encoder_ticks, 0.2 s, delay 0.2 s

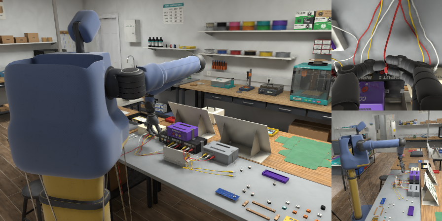R joints 97 31 -124 108 -62 -15 110, 731 -185 110, 17 -10 -98, 57 82 1, 2, tips 0 -15 159, 15 6 161, -15 13 160. Torso joints 906. Base. Camera -1071 -642 890, 93 19 -30, 20 -98 -1
3149,2397,632,3278,1343,1877,3296,2,0,-15,159,15,6,161,-15,13,160,906,0,0,2048

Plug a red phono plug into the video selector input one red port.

3098,2416,626,3218,1374,1849,3248,0,0,-12,158,15,4,159,-15,10,159,905,0,0,2048
